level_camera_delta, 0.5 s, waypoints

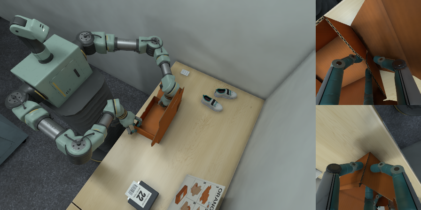R -170 1057 408, 37 92 -11, 23 3 97, 16, tips 0 -22 141, 11 8 138, -9 8 139. L 22 1063 552, -5 100 6, 52 -2 85, 32, tips 0 23 146, 22 -12 147, -21 -11 147. Base. Camera 1111, -3 88 47, 100 4 0

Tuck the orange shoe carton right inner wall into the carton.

R500504498500501500485t500506498i494496497m507493495 L474421475483498506487t500493500i493503500m507503500 B500500500
